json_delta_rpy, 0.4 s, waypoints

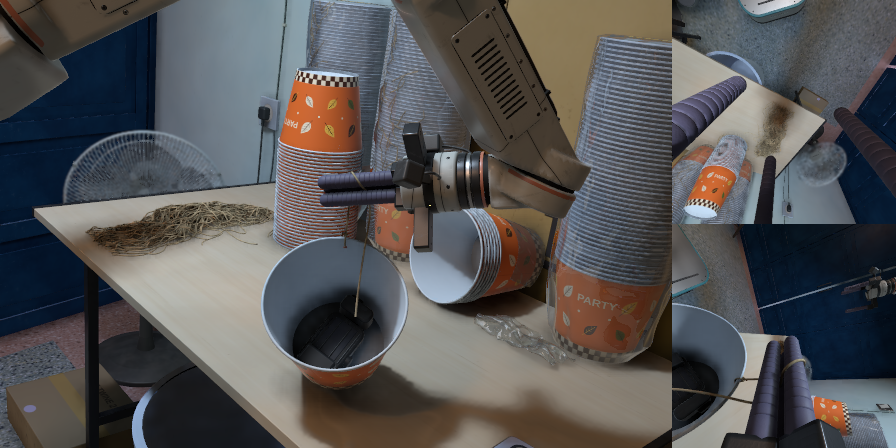R 364 -553 275, 15 96 -24, -43 28 86, 8. L 568 -38 438, 0 0 -100, 0 100 0, 116. Camera -442 -654 502, 94 10 -31, 14 -98 10

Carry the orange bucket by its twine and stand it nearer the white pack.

{"right": {"position": {"x": 44.7, "y": -4.4, "z": -16.4}, "rotation": {"roll": -0.1, "pitch": 0.0, "yaw": -0.1}, "grip": 0.00}, "left": {"position": {"x": 0.1, "y": 0.0, "z": -0.2}, "rotation": {"roll": -0.1, "pitch": 0.0, "yaw": 0.0}}}
